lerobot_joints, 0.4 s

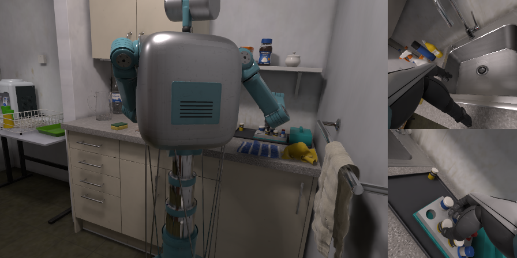R joints -16 35 43 98 41 -68 -4, 313 -610 373, 0 0 -100, 90 -43 0, 36, tips 15 22 124, 21 72 125, 4 74 125. L joints 33 -3 -55 106 -7 -105 53, 408 -39 436, 0 0 -100, -100 0 0, 96, tips 15 12 123, 21 -106 124, 4 -106 125. Torso joints 463. Base. Camera -947 229 706, 93 -27 -25, -26 -96 5
{"right_j1.pos": -15.5, "right_j2.pos": 34.8, "right_j3.pos": 43.1, "right_j4.pos": 98.4, "right_j5.pos": 41.3, "right_j6.pos": -68.3, "right_j7.pos": -3.9, "right_grip.pos": 37, "right_thumb_x.pos": 14.9, "right_thumb_y.pos": 21.9, "right_thumb_z.pos": 124.3, "right_index_x.pos": 21.1, "right_index_y.pos": 71.5, "right_index_z.pos": 125.0, "right_middle_x.pos": 4.4, "right_middle_y.pos": 74.1, "right_middle_z.pos": 125.0, "left_j1.pos": 32.7, "left_j2.pos": -3.4, "left_j3.pos": -55.2, "left_j4.pos": 105.9, "left_j5.pos": -7.4, "left_j6.pos": -105.0, "left_j7.pos": 53.1, "left_grip.pos": 100, "left_thumb_x.pos": 15.1, "left_thumb_y.pos": 11.9, "left_thumb_z.pos": 123.1, "left_index_x.pos": 21.2, "left_index_y.pos": -105.6, "left_index_z.pos": 124.3, "left_middle_x.pos": 4.1, "left_middle_y.pos": -106.2, "left_middle_z.pos": 125.3, "t1.pos": 462.7, "forward.pos": 0.0, "left.pos": 0.0, "turn_left.pos": 0.0}

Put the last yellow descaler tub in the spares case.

{"right_j1.pos": -2.9, "right_j2.pos": 37.3, "right_j3.pos": 31.3, "right_j4.pos": 96.3, "right_j5.pos": 31.6, "right_j6.pos": -72.2, "right_j7.pos": 7.8, "right_grip.pos": 37, "right_thumb_x.pos": 15.2, "right_thumb_y.pos": 22.2, "right_thumb_z.pos": 124.4, "right_index_x.pos": 21.1, "right_index_y.pos": 71.6, "right_index_z.pos": 125.0, "right_middle_x.pos": 4.4, "right_middle_y.pos": 72.7, "right_middle_z.pos": 125.5, "left_j1.pos": 32.7, "left_j2.pos": -3.3, "left_j3.pos": -55.2, "left_j4.pos": 106.0, "left_j5.pos": -7.4, "left_j6.pos": -105.0, "left_j7.pos": 53.1, "left_grip.pos": 100, "left_thumb_x.pos": 15.1, "left_thumb_y.pos": 11.9, "left_thumb_z.pos": 123.1, "left_index_x.pos": 21.2, "left_index_y.pos": -105.6, "left_index_z.pos": 124.3, "left_middle_x.pos": 4.1, "left_middle_y.pos": -106.1, "left_middle_z.pos": 125.3, "t1.pos": 462.7, "forward.pos": 0.0, "left.pos": 0.0, "turn_left.pos": 0.0}
